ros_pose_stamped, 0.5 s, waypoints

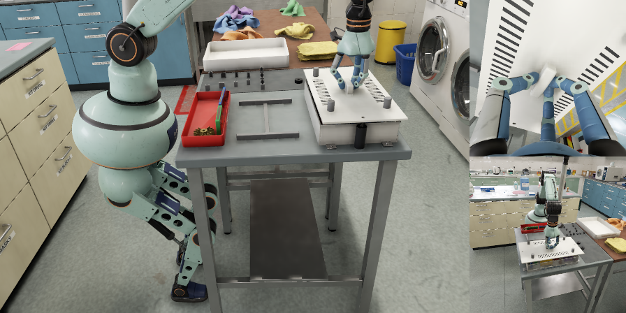R 584 -130 93, -1 0 -100, 100 -5 -1, 9, tips 0 -23 146, 6 5 145, -5 5 146. Base. Camera 276 -1119 513, -3 84 -54, 100 -1 -7
pose: {position: {x: 0.5836, y: -0.1303, z: 0.0930}, orientation: {x: -0.724, y: -0.689, z: 0.006, w: 0.003}}
gripper: {position: 0.0089}
thumb: {thumb_x: 0.0000, thumb_y: -0.0235, thumb_z: 0.1460}
index: {index_x: 0.0058, index_y: 0.0045, index_z: 0.1449}
middle: {middle_x: -0.0045, middle_y: 0.0045, middle_z: 0.1456}
base: {forward: 0.0000, left: 0.0000, turn_left: 0.000}

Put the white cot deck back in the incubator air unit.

pose: {position: {x: 0.5826, y: -0.1305, z: 0.0903}, orientation: {x: -0.727, y: -0.687, z: 0.000, w: 0.003}}
gripper: {position: 0.0139}
thumb: {thumb_x: 0.0000, thumb_y: 0.0000, thumb_z: 0.1343}
index: {index_x: -0.0186, index_y: -0.0105, index_z: 0.1242}
middle: {middle_x: 0.0204, middle_y: -0.0116, middle_z: 0.1236}
base: {forward: -0.0005, left: -0.0003, turn_left: 0.000}
